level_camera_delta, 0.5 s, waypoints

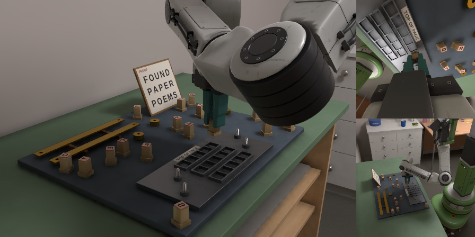R 78 300 771, 0 100 2, -64 -1 77, 16. Base. Camera 385, 0 36 93, 100 0 0

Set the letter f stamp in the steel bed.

R495509484500471500484 B500500500
